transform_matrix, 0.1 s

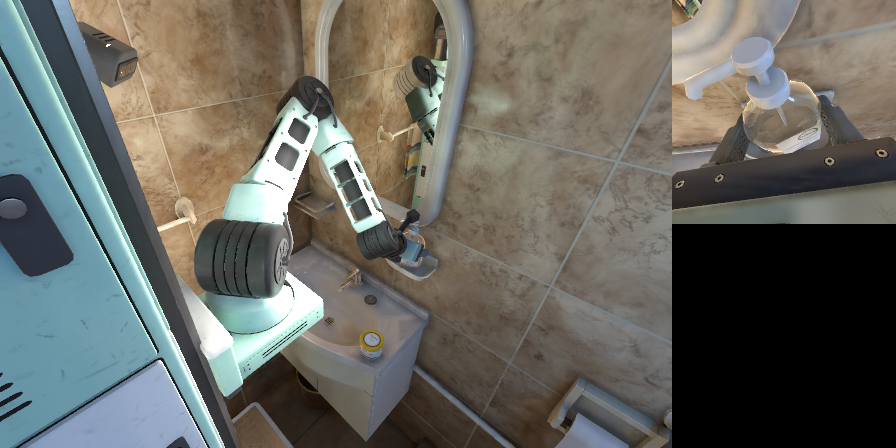R 698 -150 1082, 82 6 -57, 8 -100 1, 74. Camera 46 -500 1651, 58 58 -57, 71 -71 0
matrix: 0.572 0.077 0.817 0.698 0.049 -0.997 0.060 -0.150 0.819 0.006 -0.574 1.082; gripper: 0.074

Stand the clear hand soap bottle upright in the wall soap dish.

matrix: 0.546 0.055 0.836 0.705 0.033 -0.999 0.044 -0.148 0.837 0.003 -0.547 1.068; gripper: 0.064
